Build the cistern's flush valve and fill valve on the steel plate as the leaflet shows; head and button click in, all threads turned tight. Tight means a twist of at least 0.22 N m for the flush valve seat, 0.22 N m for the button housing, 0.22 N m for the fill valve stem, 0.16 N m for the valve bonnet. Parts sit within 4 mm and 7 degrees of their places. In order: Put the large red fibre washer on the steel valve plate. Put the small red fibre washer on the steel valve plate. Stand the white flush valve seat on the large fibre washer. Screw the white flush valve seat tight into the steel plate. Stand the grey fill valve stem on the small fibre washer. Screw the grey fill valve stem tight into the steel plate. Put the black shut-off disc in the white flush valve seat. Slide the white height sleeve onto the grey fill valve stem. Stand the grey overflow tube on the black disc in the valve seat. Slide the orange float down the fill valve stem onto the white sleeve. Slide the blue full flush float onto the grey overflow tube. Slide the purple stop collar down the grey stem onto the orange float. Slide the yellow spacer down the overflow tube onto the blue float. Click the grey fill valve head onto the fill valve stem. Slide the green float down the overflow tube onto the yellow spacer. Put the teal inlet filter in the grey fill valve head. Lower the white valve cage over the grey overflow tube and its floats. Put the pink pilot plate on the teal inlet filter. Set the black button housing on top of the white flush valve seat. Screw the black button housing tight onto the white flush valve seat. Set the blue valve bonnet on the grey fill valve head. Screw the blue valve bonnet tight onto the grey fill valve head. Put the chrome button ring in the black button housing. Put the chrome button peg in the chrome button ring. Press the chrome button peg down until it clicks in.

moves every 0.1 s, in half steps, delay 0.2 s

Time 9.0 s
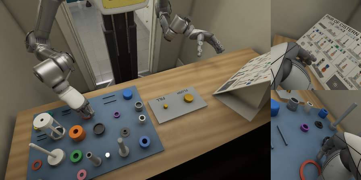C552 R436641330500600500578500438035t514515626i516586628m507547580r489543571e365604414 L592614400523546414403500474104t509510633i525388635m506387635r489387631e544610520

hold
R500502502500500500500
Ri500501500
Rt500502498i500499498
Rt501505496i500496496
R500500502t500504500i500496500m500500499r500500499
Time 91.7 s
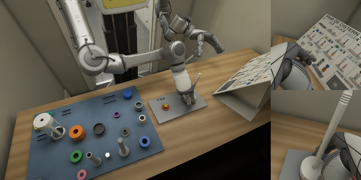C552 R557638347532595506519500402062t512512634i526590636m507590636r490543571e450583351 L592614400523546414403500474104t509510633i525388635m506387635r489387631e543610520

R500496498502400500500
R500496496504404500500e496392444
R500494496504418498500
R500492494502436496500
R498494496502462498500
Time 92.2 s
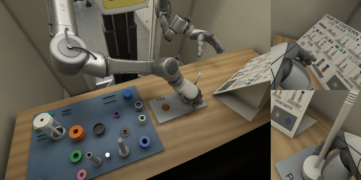C552 R557639347516595528586501448062t512512634i526590636m507590636r490543571e444560337 L592614400523546414403500474104t509510633i525388635m506387635r489387631e543610520

R498494498
hold
hold
Rt500502500i500499500m500498500
Rt501505500i500495500m500495500
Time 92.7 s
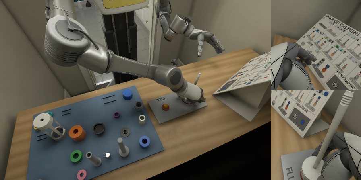C552 R557638347512594531593500463062t512512634i526590636m507590636r490543571e448551335 L592614400523546414403500474104t509510633i525388635m506387635r489387631e543610520

Rm500495500
Rt501504500i500499500m500499500
Rt501504500i500501500
Rt501504500
hold
Ri499497499m500497499
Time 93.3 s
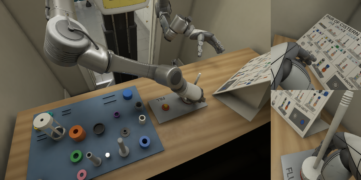C552 R557638347512594531593500463054t513518634i526588636m507588636r490543571e448551335 L592614400523546414403500474104t509510633i525388635m506387635r489387631e543610520

Rt500507499i499494499m500494499r500500498
Rt501513498i499492499m500491498r500500497
Rt500513498r500500497
Rt501514498i500492500m499491499r500500497
R498498502498504498500t500514498r500500497
R496498504500522498500t500514498r500500497e476546509
R494498504500546500500t500514497m500492498r500500497
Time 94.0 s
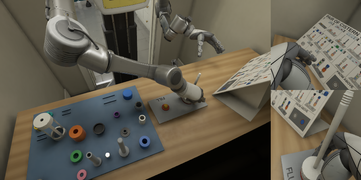C552 R557638347512594531593500463051t513519634i526586635m507587635r490543567e448552335 L592614400523546414403500474104t509510633i525388635m506387635r489387631e543610520

R494500506500572500500t500514498r500501497e465606537
R492498506498588500500t500514498i499493499r500501497
R494498506498598498500t500513498
R494498506498600498500t500513498r499501498e538590565
R494498506498600500500t500513498
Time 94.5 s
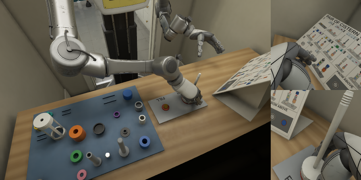C552 R557638347526594520561500421051t514520634i526587636m507587636r490544562e443577345 L592614400523546414403500474104t509510633i525388635m506387635r489387631e543610520

R496498506498600502500t500513498r499502499e579560575
R496498506500600502500t500514497
R496498506498596502500t500514497e595534582
R494498506498584502500t500514497e590506559
R494496506498568502500t500515498e575484535
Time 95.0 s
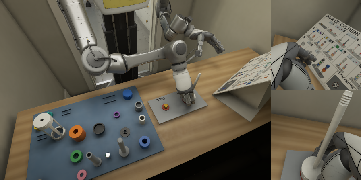C552 R558638347533594497487501401051t513519634i526586635m507586635r489546560e457590360 L592614400523546414403500474104t509510633i525388635m506387635r489387631e543610520

R494496504498540502500t500515498m499493499
Rt500515498
Rt500515498
Rt500515498
Rt500511499i499496500m500495499
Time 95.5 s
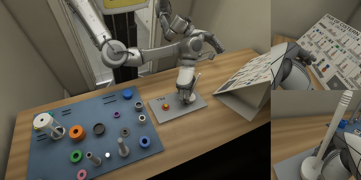C552 R558638348527594481443500418051t513518634i526585635m507586636r488547560e471590369 L592614400523546414403500474104t509510633i525388635m506387635r489387631e543610520

Rt500504500i500498500m500498500e502492492
Rt500499500i500501500m500501500
Re502490490
Ri500501500m500501500
Rt500500499i500501500m500501500
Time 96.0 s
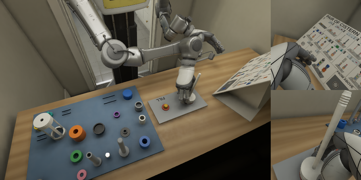C552 R557638348527594481443500418054t513516634i527587636m507587636r488547560e472588368 L592614400523546414403500474104t509510633i525388635m506387635r489387631e543610520

Rt500498500i500503500m500503500
Rt500497500i500504500m500504500
Ri500502500m500502500
Rt500498500r500499503
R498498502500496500500i499499500r501498506
R496498500500474500500r501497507e475484467
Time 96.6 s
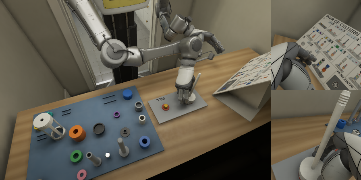C552 R557638348527594481443500418061t512513634i527590636m507590636r488547560e472588367 L592614400523546414403500474104t509510633i525388635m506387635r489387631e543610520

R494498496500448500500r500498507
R494498492500420498500r500499505e421460419
R494498492502400498500e407448410
R494498494502390500500e401446418
R496498496502386500500r500500501
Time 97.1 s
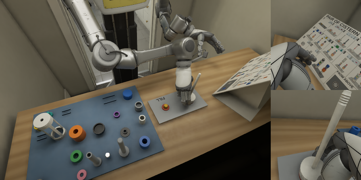C552 R557638347532594493481499402061t512512634i526589636m507590636r489543570e458580353 L592614400523546414403500474104t509510633i525388635m506387635r489387631e543610520

R500496496502386498500e428426435
R500494496502390498500
R500494494502406498500e486408453
R500494496502426496500
R498494496502456496500
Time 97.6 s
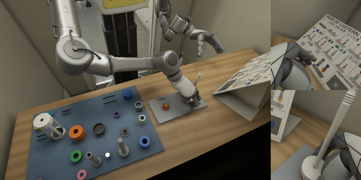C552 R557639347524595520564500423061t512512634i526589636m507590636r489543571e445566340 L592614400523546414403500474104t509510633i525388635m506387635r489387631e543610520

hold
hold
R498498502502500500500
hold
hold
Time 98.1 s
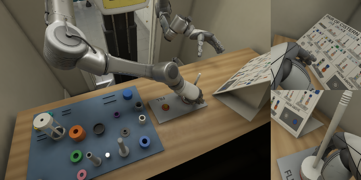C552 R557638347517594528586499450062t512512634i526590636m507590636r489543571e446555335 L592614400523546414403500474104t509510633i525388635m506387635r489387631e543610520

Rt500502500i500499500m500498500
Rt501505500i500495500m500495500
R498496502m500495500
Rt501504500i500501500m500499500
Rt500501500i500499500m500499499
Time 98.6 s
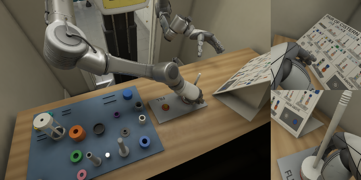C552 R557638347517594529586500450056t513516634i526588636m507588636r489543571e446555335 L592614400523546414403500474104t509510633i525388635m506387635r489387631e543610520

Rt500511498i499493499m500493498r500500499
Rt502527494i499485498m499485496r500500497
Rt504540488i498477496m499478494
Rt503539488r500500497
Rt504539488i498477496m500477494r500500497
R496498500500504500500t503535489i498479496m500479494r500500497
R496498502500524500500t502530492i498482497m500482496r500500497
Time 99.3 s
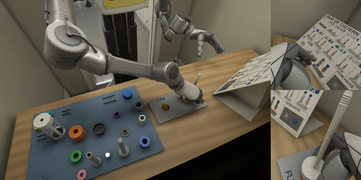C552 R557638347517594529586500450049t514520634i526586635m507586635r489543568e446555335 L592614400523546414403500474104t509510633i525388635m506387635r489387631e543610520

R494498504498548498500t501524495i498486498m499486497r500501497e479562519
R494498506498574498500t501518497i498489499m499488498r500501497
R494498506498592498500t500514498i498491499m500490498r500501497e510592546
R494498506500600500500t500511498i498493499m500492498
R494498508498602500500t500512498i499492499r500501498e558576562
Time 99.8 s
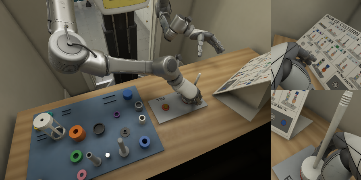C552 R557638347524594522568500426050t513520634i526586636m507586635r489544563e444565339 L592614400523546414403500474104t509510633i525388635m506387635r489387631e543610520

R496498508498602500500t501518497i499490499m499489498r500502499e577568571
R498498508498600500500t502525495i498487498m499486497e587558577
R502498508498586502500t502526494i498487498m500490498e585542575
R504498506498570502500t501523495i498489498m500492498e574526565
R502498504498542502500t501521496i498491498m499493498
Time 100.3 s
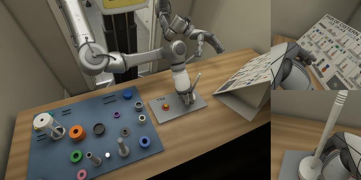C552 R556638347533594494480501402048t513519634i527584635m507582635r489546561e461586358 L592614400523546414403500474104t509510633i525388635m506387635r489387631e543610520

Rt501517497i498491499
R504496498498506500500t500512498i499492499m500497499
Rt500510499i499494500m500499500
R506496498t500507499i499496499
R508496496t500503500i500498500
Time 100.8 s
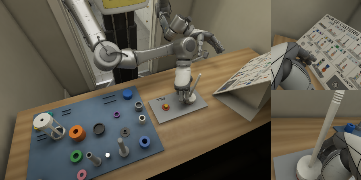C552 R556638348530595486458500409046t514520634i527585635m507580634r489546561e466588363 L592614400523546414403500474104t509510633i525388635m506387635r489387631e543610520

R510498496t500501500i500500499m500500499
Rt500501500i500501500
Rt500502500m500501500
Rt500501499i500501500
R502496500t500499499i500503500m501502500
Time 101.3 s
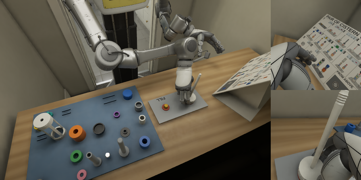C552 R557638347529595486457500410052t513517634i526587635m506582634r489546561e467587363 L592614400523546414403500474104t509510633i525388635m506387635r489387631e543610520

Rt499495499i500506500m501507500r500499503
Rt499494500i500505500m501509501r500498506
Rt500498501i499499500m500504501r500497507
Rt500498501i499500500m500502501r500499506
Ri500499500r500499504
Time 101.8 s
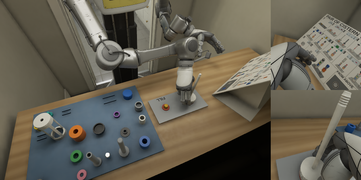C552 R558638347530594486456500410062t512512633i526592635m507589635r489545564e468587363 L592614400523546414403500474104t509510633i525388635m506387635r489387631e543610520

R492482504r500500503
R484458507
R478434511
R473420513e489484480
R471414513e493472470
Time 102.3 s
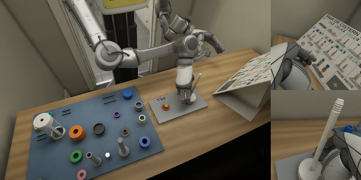C552 R556634348530594485456500410064t512510634i526591635m507591635r489543571e466587362 L592614400523546414403500474104t509510633i525388635m506387635r489387631e543610520

R473414513e500422438
R466430491500494500500e483398417
R455450460498484500500e449416422
R441472430500476498500e410448435
R429480409500476498500e386460442
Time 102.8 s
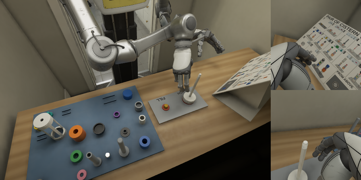C552 R550614350531594485458500409064t512510634i526591635m507591635r489544571e463574350 L592614400523546414403500474104t509510633i525388635m506387635r489387631e543610520

R419474407500480496500e378458449
R413464415500484496500e377456459
R409452423500488496500e379454469
R407448428498492498500e381452478
R405450428498492498500e382450488
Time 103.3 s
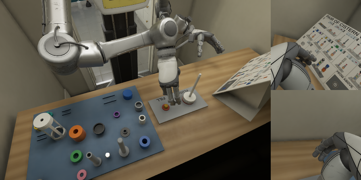C552 R532607329535593491475500403064t512510634i526591635m507591635r489544571e436562336 L592614400523546414403500474104t509510633i525388635m506387635r489387631e543610520

R405456426500492498500e382450498
R403466424500492498500e382454508
R401474422500492498500e387456516
R403482420500492498500e391462524
R405490422500492496500e405466528
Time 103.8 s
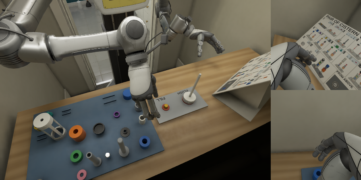C552 R509596310538592493483500402064t512510634i526591635m507591635r489544571e405549334 L592614400523546414403500474104t509510633i525388635m506387635r489387631e543610520

R415502429498492496500e419474529
R424510437498492498500
R444520454
R463528471500498498500
R481524485
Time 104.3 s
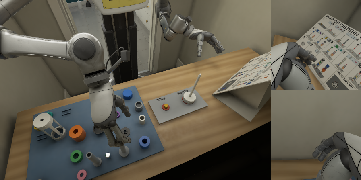C552 R484596289540592496491500400064t512510634i526591635m507591635r489544571e380541341 L592614400523546414403500474104t509510633i525388635m506387635r489387631e543610520

hold
R500500502498500500500
hold
hold
hold
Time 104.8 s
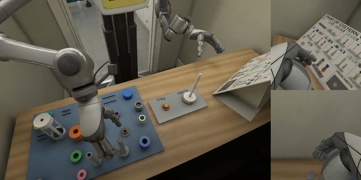C552 R481600286541591496491500400064t512510634i526591635m507591635r489544571e378543343 L592614400523546414403500474104t509510633i525388635m506387635r489387631e543610520

hold
hold
R504498504
hold
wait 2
R500524500t500502500i499497500m500497500
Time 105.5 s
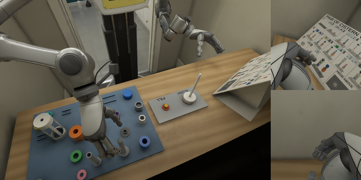C552 R481600286541591496491500400064t512510634i526591635m507591635r489544571e379543343 L592614400523546414403500474104t509510633i525388635m506387635r489387631e543610520

R502552498t501505500i499495500m500495500
R502582500502500500500m500495500e514548505
R502596502t500504500i500498500m500498500e514554509
R500604502t501516498i500492499m500492498r500500498e516564513
R500602504t500501500i500499500m500499500r500500501e517568515
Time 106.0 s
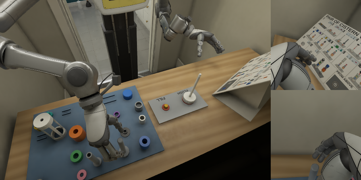C552 R482615286540591497492501400055t513515634i525586635m507586636r489544571e381552344 L592614400523546414403500474104t509510633i525388635m506387635r489387631e543610520

R498592504498500500500m500501500r500500501e517560515
R498578502
R500560502
R500542502
R500522502
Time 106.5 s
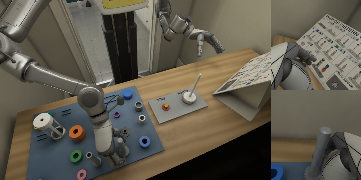C552 R482637286540591497492500400053t513517634i525585635m507586635r489544571e385566347 L592614400523546414403500474104t509510633i525388635m506387635r489387631e543610520

R500506502
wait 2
Rt500502500i500499500m500499500
Rt501505500i500495500m500496500
hold
Rt501504500i500496500m500496500
